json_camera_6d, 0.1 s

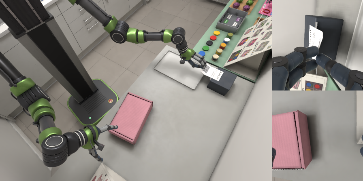R -129 232 679, 44 45 78, -45 86 -24, 126, tips 0 -75 145, 12 74 146, -12 74 146. L 397 -144 909, 78 63 -4, -19 30 94, 0, tips 0 6 144, 12 -7 146, -12 -6 146. Base. Camera 844, -9 -49 -87
{"right": {"position": [-0.129, 0.232, 0.679], "rotation": [0.778, 0.240, -0.580, -0.448, 0.861, -0.243], "gripper": 0.126, "thumb": [0.000, -0.075, 0.145], "index": [0.012, 0.074, 0.146], "middle": [-0.012, 0.074, 0.146]}, "left": {"position": [0.397, -0.144, 0.909], "rotation": [-0.600, 0.720, -0.348, -0.189, 0.295, 0.937], "gripper": 0.000, "thumb": [0.000, 0.006, 0.144], "index": [0.012, -0.007, 0.146], "middle": [-0.012, -0.006, 0.146]}, "base": [0.000, 0.000, 0.000]}

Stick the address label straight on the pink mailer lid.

{"right": {"position": [-0.129, 0.230, 0.681], "rotation": [0.778, 0.241, -0.580, -0.448, 0.861, -0.242], "gripper": 0.126, "thumb": [0.000, -0.075, 0.145], "index": [0.012, 0.074, 0.146], "middle": [-0.012, 0.074, 0.146]}, "left": {"position": [0.377, -0.169, 0.891], "rotation": [-0.600, 0.720, -0.348, -0.187, 0.297, 0.936], "gripper": 0.000, "thumb": [0.000, -0.004, 0.139], "index": [0.012, 0.002, 0.142], "middle": [-0.012, 0.002, 0.142]}, "base": [0.000, 0.000, 0.000]}
